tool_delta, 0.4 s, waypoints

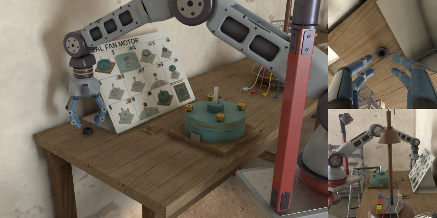R -246 479 1081, -1 100 0, 96 1 29, 43, tips 19 -30 147, 18 29 147, -18 29 146, -18 -29 146. Base. Camera 530, 0 38 93, 100 0 0

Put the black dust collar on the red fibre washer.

R501501535500500500501t500500500i500501500m500500500r500500500
